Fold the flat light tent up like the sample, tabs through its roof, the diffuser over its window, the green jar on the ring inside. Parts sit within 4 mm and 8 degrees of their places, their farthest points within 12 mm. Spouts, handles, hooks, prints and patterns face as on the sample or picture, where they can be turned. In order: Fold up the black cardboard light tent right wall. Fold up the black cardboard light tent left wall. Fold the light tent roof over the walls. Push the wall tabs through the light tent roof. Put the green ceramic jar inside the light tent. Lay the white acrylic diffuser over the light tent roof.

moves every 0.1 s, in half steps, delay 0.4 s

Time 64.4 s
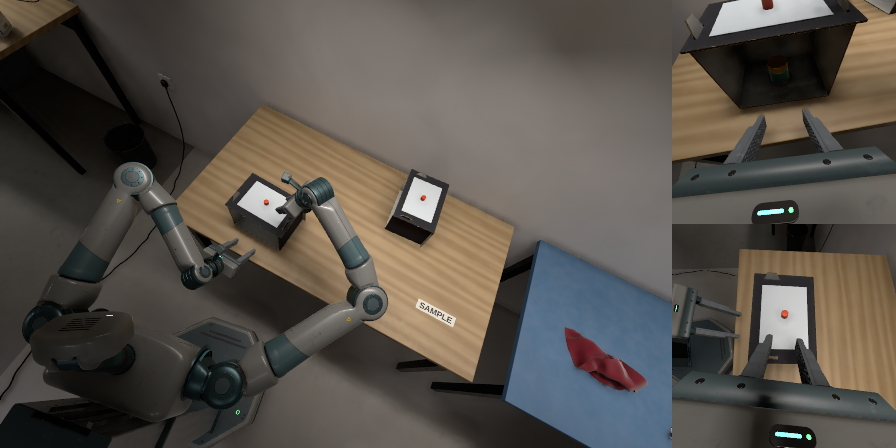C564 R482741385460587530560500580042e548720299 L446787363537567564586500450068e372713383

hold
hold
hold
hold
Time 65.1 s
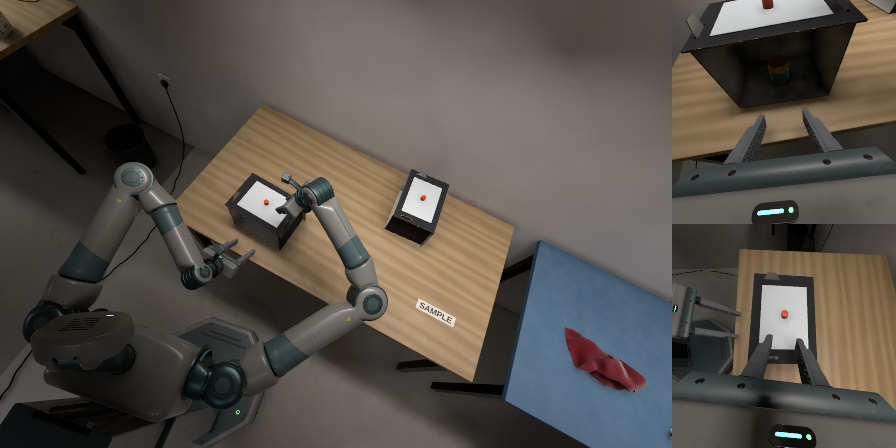C564 R482741385460587530560500580042e548720300 L446787363537567564587500450068e372713382

done
